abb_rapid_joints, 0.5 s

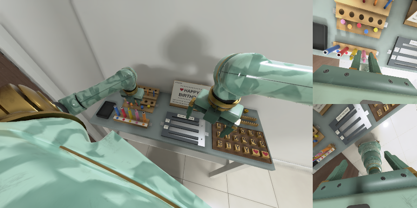R joints 100 9 -97 106 126 -99 126, 347 25 1130, 0 0 -100, 0 -100 0, 110. L joints 3 49 -8 117 82 -116 -96, 366 385 966, 16 6 -99, 35 -94 0, 22. Torso joints 458. Base. Camera 92 44 1489, 50 36 -79, 59 -81 0
T_ROB_R: MoveAbsJ [99.9,9.0,-97.3,105.6,125.5,-98.7,126.0], vmax, fine, tool0;
T_ROB_R: g_MoveTo 110.0;
T_ROB_L: MoveAbsJ [2.6,49.2,-8.0,116.7,81.8,-116.3,-96.1], vmax, fine, tool0;
T_ROB_L: g_MoveTo 22.2;
Set_torso [458.2];
Set_base [0.0,0.0,0.0];

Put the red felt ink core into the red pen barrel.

T_ROB_R: MoveAbsJ [100.0,9.0,-97.3,105.6,125.6,-98.7,126.0], vmax, fine, tool0;
T_ROB_L: MoveAbsJ [22.9,41.4,-11.6,84.6,73.7,-108.7,-119.7], vmax, fine, tool0;
Set_base [0.1,0.0,0.0];
